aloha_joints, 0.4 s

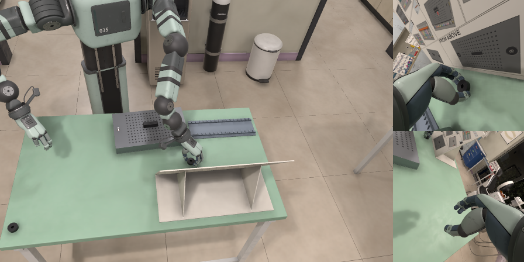R joints 149 99 32 121 56 9 -89, 414 -368 141, 0 1 -100, 94 34 1, 41, tips 13 13 105, 20 66 106, 5 66 105, -8 34 55. L joints 87 -8 44 45 60 9 12, 626 109 16, 0 0 -100, -77 -63 0, 24, tips 13 -20 104, 20 -56 105, 5 -56 105, -8 -34 54. Torso joints 832. Base. Camera 1203 -308 1048, -52 38 -77, 48 87 11
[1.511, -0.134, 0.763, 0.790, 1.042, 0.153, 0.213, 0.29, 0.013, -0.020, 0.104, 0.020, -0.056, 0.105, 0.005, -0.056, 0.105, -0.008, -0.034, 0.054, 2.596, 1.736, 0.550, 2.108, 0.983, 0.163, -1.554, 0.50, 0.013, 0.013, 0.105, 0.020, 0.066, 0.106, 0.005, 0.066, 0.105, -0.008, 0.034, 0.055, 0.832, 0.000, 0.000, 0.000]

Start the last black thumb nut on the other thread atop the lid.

[1.628, -0.097, 0.823, 0.927, 1.151, 0.147, 0.292, 0.10, 0.015, -0.038, 0.100, 0.019, -0.048, 0.103, 0.005, -0.047, 0.102, -0.008, -0.034, 0.051, 2.596, 1.738, 0.551, 2.108, 0.984, 0.164, -1.555, 0.50, 0.013, 0.013, 0.105, 0.020, 0.065, 0.106, 0.005, 0.066, 0.105, -0.008, 0.034, 0.055, 0.832, 0.000, 0.000, 0.000]
